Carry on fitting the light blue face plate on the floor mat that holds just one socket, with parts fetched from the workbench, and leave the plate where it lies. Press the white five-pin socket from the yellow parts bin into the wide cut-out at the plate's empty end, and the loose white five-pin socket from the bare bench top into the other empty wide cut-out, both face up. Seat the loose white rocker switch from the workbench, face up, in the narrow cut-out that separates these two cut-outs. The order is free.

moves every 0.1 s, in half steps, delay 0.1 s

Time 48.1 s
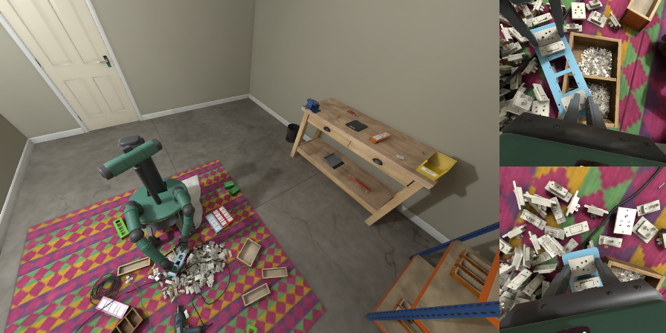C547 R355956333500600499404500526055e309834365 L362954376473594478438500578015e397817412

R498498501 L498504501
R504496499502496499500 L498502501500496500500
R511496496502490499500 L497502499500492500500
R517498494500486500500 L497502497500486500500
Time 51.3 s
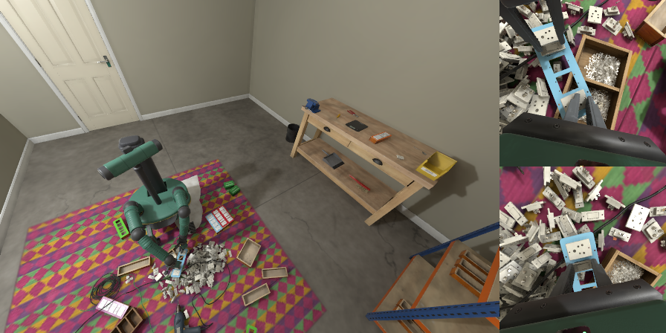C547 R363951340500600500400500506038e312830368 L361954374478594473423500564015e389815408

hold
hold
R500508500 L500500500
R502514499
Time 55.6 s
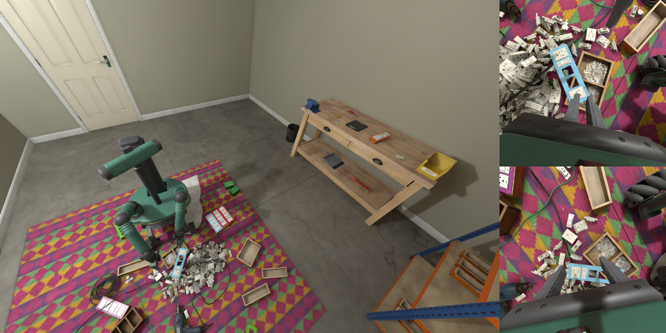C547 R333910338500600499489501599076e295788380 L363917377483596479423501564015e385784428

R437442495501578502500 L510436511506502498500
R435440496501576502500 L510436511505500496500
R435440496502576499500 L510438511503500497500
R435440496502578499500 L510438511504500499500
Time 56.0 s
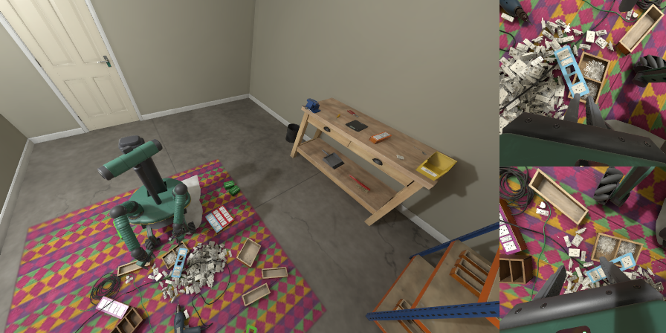C547 R319897337500600500545500589076e288778388 L366903379486597482423501564015e383776440

R441446496501572502500 L508442512504500499500
R463466496501544502500 L505464507
R487490498501516502500
L500502500
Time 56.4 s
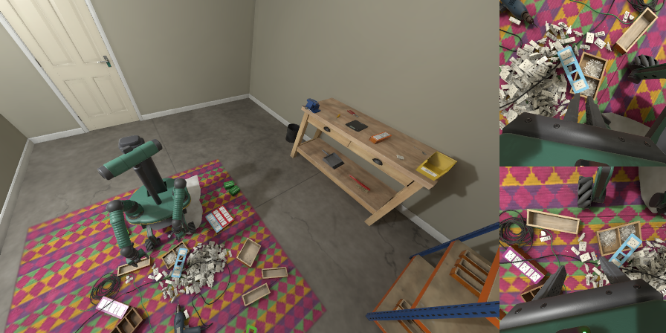C547 R311889336500600500573500568076e285774393 L367895381486598484423500564015e381772446

R501502502 L500502500
hold
R485488499500516500500 L503488501502500499500
R461464497500548500500 L506460506503500497500
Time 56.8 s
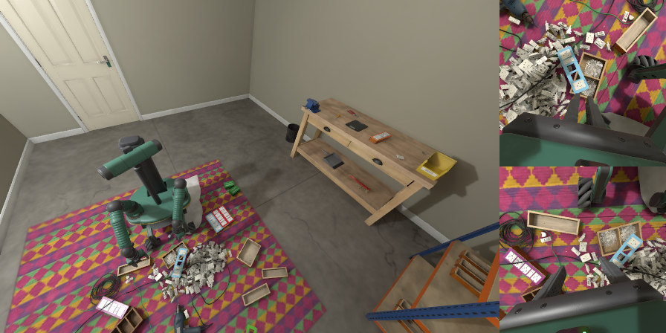C547 R310888336499600500576500565076e285774394 L367894381486598484423500564015e380772447

R443444495499570498500 L510440511503500497500
R435438496500578500500 L511436513503500497500
R435440496500578500500 L511436513503500497500
R437440495500578500500 L510436511505500496500
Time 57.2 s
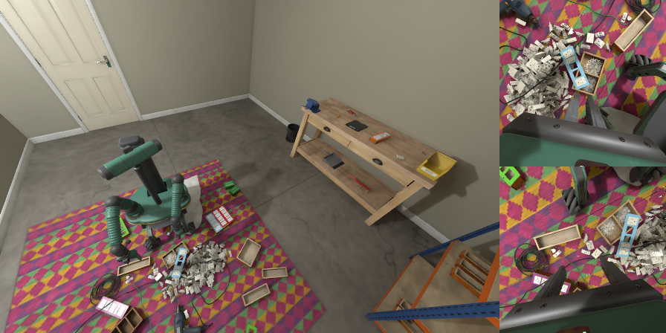C547 R297875335500600500599500516076e279769401 L370880383489598486423501564015e372767455

R437440495501578502500 L510436511
R437440495501578502500 L510436511504500499500
R435440496501576502500 L511436513506500498500
R435440496500576500500 L511436513506500498500
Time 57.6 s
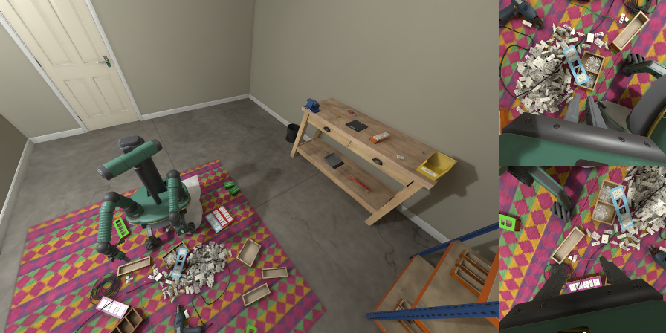C547 R283862334500600500592500460076e274766406 L372866386491599489423500564015e363764461

R437442495500578500500 L511436513503500497500
R437440495501578502500 L511436513503500497500
R437440495501578502500 L511436513505500496500
R437440495501578502500 L513436512506500498500
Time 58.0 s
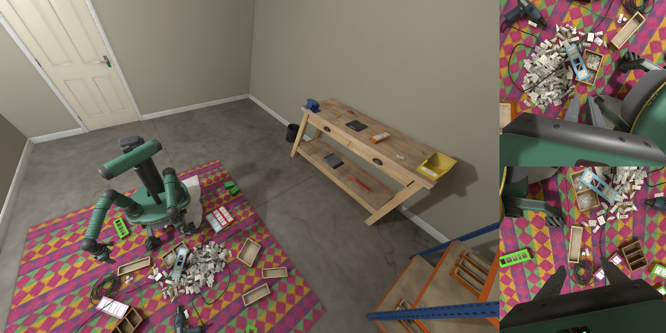C547 R270849333500600500554500416076e271765409 L374851388494599492423500564015e354763465

R435440498498578501500 L513436512506500498500
R437440495498578501500 L513436512
R437440495500578500500 L511436513503500497500
R437442495501576502500 L513438512505500496500
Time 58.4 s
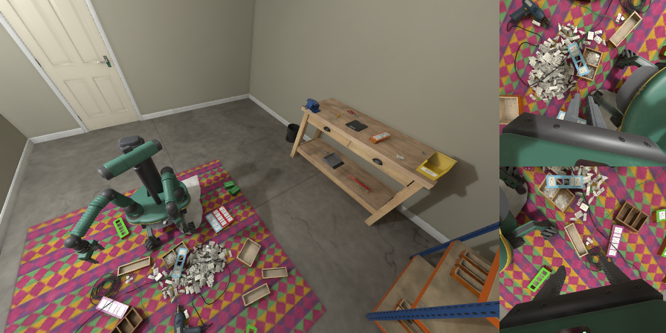C547 R256835332500600500499500400076e268765409 L377837391495600494423500564015e350763467

R437442495501576502500 L511438513505500496500
R437442497500578500500 L511436513505500496500
R435440498500578500500 L513436512
R437440495500578500500 L513436512504500499500
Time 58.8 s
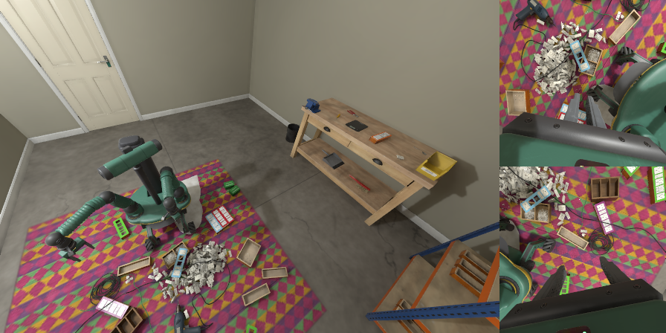C547 R242822331500600500445500417076e267767404 L379823393498600497424500564015e350763467

R445446494501578502500 L512444511506500498500
R454458497499578503500 L510456509505500496500
R472474499498560501500 L507472508
R487490500500528500500 L502488506502500499500
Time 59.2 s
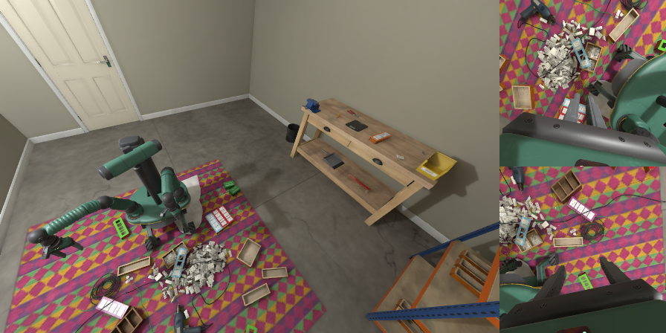C547 R232813330500600500410500456076e266770397 L381812395500600500424500564015e353763466

hold
hold
hold
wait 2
L501504502
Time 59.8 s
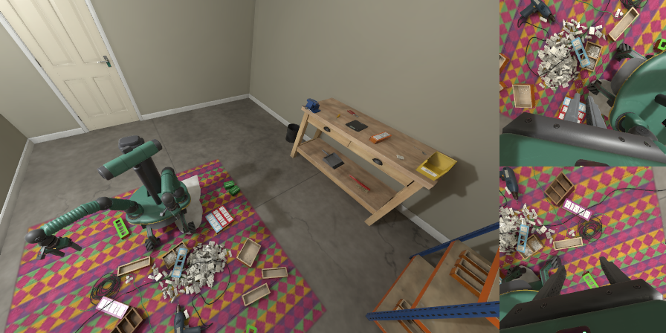C547 R232812330500600501409500459076e265770396 L381812395500600500424500565015e354763466

L501504504
hold
L501502502
hold
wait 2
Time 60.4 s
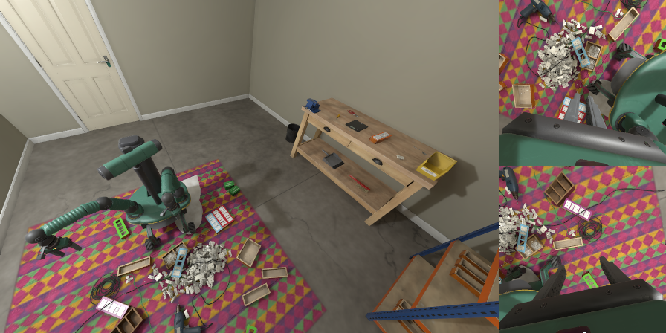C547 R232812330500600501409500459076e265770396 L381812395500600500424500564015e353763466

R501498502 L501498502
R501492502e505494496 L501492502e501492497
R501484502e506484498 L501486502e499482498
R501478502e502476499 L501480502e500476500
R501472502e500470500 L499474503e502470499
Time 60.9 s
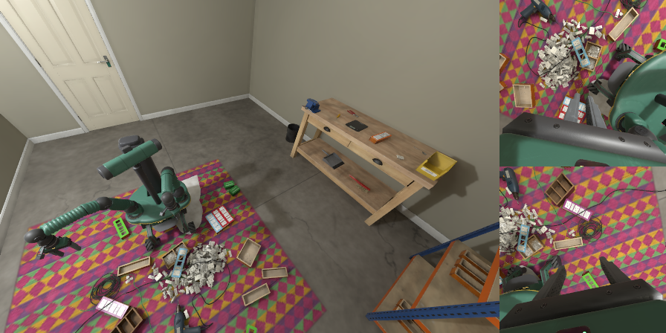C547 R232810330500600501409500459076e266767395 L381810395500600500424500564015e353760466

R501466502e500464500 L501466502e502464499
R501460502e500460500 L501460502e502460499
R501454502e499460498 L501456502e504458499
R501448502e498460494 L501450502e506458498
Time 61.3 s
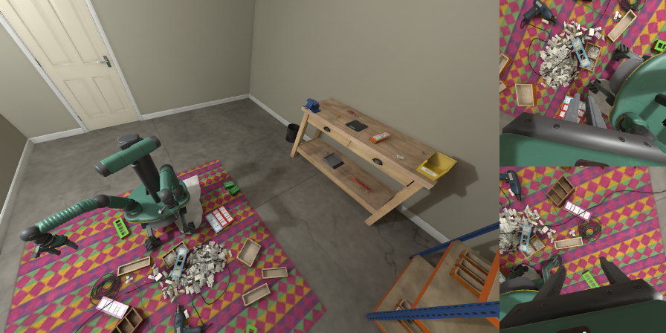C547 R232802330500600500409500459076e266759395 L381802395500600500424500564015e353751466

R501450502e498460494 L501450502e506458498
R501456502e499458498 L501458502e504458499
R501458502e500458500 L501460502e504458499
R499458503e500458500 L501460502e502458499
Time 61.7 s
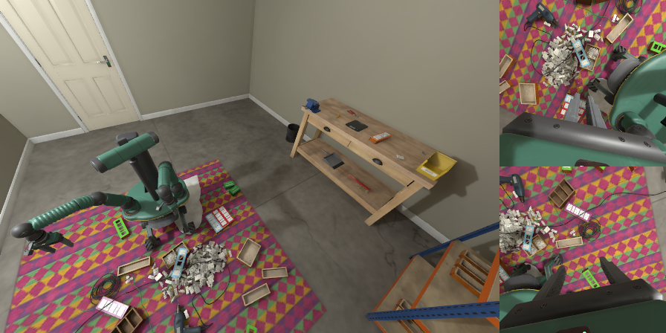C547 R232791330500600501409500458076e266750395 L381791395500600500424500565015e354742465

R499458503e500458500 L501460502e502458499
R501458502e500458500 L501460502e502458499
R503458501e500458500 L501458502e502458499
R501460502e502458499 L501460502e502458499
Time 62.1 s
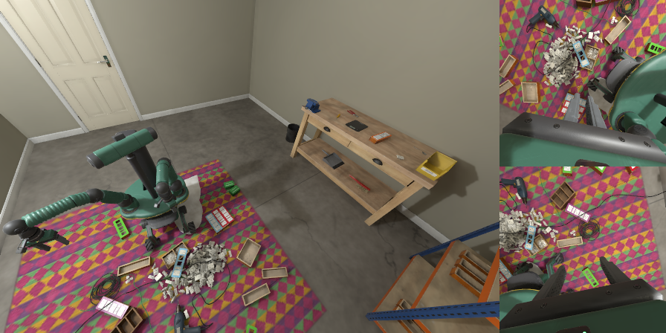C547 R232782330500600501409500459076e266741395 L381782395500600500424500565015e354733465

R499458503e502458499 L499458503e502458499
R501460504e500458500 L499460503e502458499
R501460504e500458500 L501462504e502458499
R501458502e499458498 L501460504e502458499
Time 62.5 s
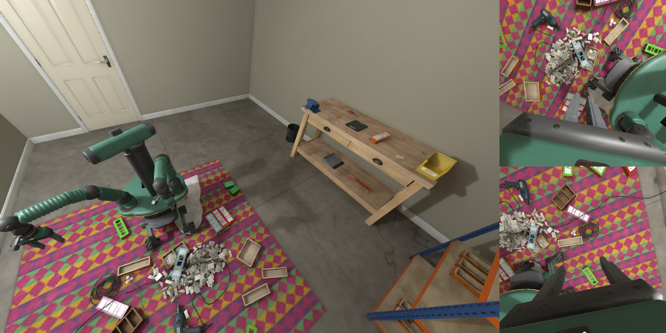C547 R232773330500600501409500459076e266732395 L381773395500600500424500564015e354724465

R501458502e499458498 L501460502e502458499
R501460502e500458500 L501460502e502458499
R501458502e499458498 L501458502e504458499
R501456502e499458498 L501458502e504458499
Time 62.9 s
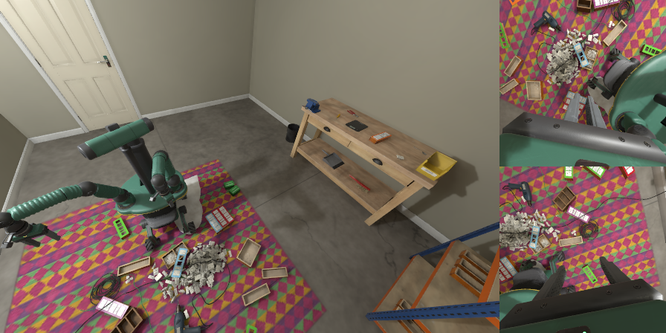C547 R232764330500600501409500459076e266723395 L381764395500600500424500564015e354715465

R501458502e500458500 L501462502e502458499
R501458504e500458500 L501460502e502458499
R501458504e502458499 L501458502e502458499
R501460502e502458499 L501460504e502458499
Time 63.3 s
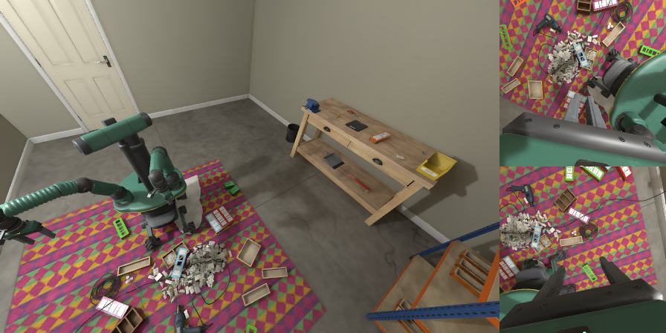C547 R232755330500600501409500459076e266713395 L381755395500600500424500565015e354706465

R501460502e499458498 L501460504e502458499
R501460502e500458500 L499460503e502458499
R501458502e500458500 L501458502e504458499
R501456504e499458498 L501458502e504458499
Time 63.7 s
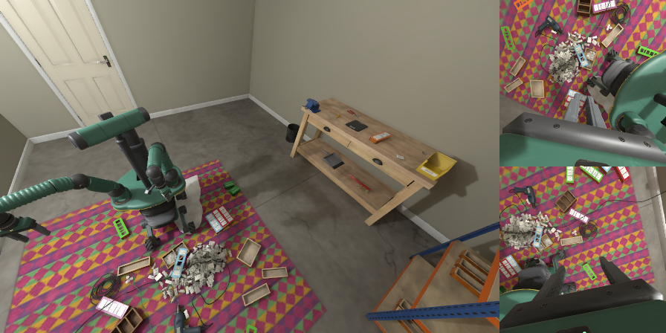C547 R232746330500600501409500459076e266704395 L381746395500600500424500565015e354697465

R501458504e500458500 L501462504e502458499
R501460502e500458500 L499462504e500458500
R501458502e499458498 L501458502e502458499
R501458502e501458497 L501458502e504458499
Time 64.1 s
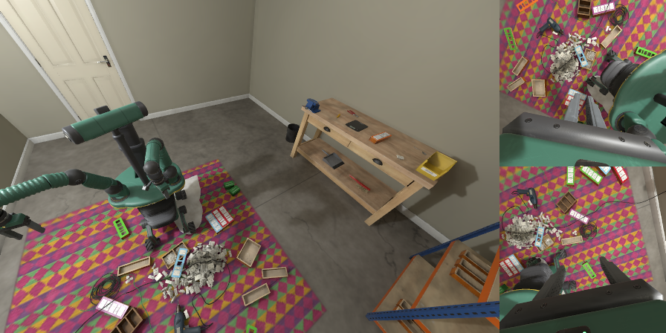C547 R232737330500600500409500459076e266695395 L381737395500600500424500564015e354687465

R501458504e502458499 L501460504e504458499
R501458504e500458500 L501460504e502458499
R501458502e499458498 L501458502e504458499
R501458502e499458498 L499458503e504458499
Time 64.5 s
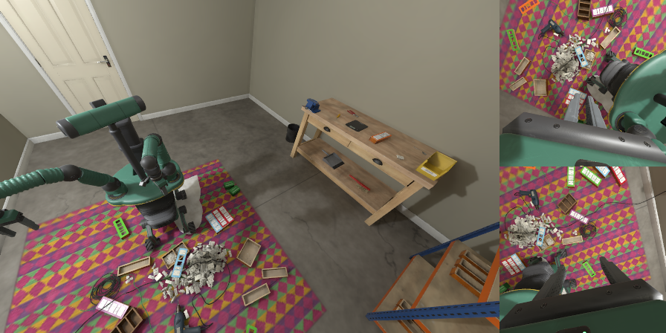C547 R232727330500600501409500459076e266686395 L381727395500600500424500564015e354678465

R501458502e499458498 L501460502e502458499
R501458504e500458500 L501460504e502458499
R501462504e501458502 L501462504e502458499
R501468504e501458502 L499468504e500458500
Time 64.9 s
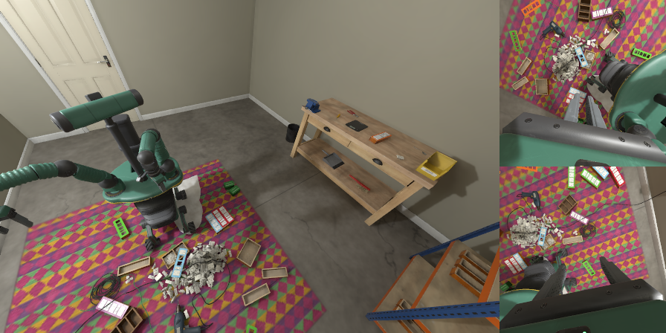C547 R232718330500600501409500459076e266677395 L381718395500600500424500564015e354669465

R501474502e503460503 L501476504e498462501
R499480503e503472501 L501482502e500472500
R501486502e500484500 L501488502e501484497
Re499496498 L501494502
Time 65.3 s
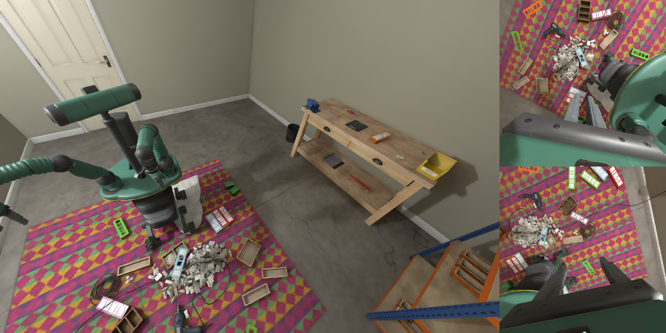C547 R232713330500600500409500459076e266670396 L381713395500600500424500564015e353663466

R501498504
hold
hold
hold
hold
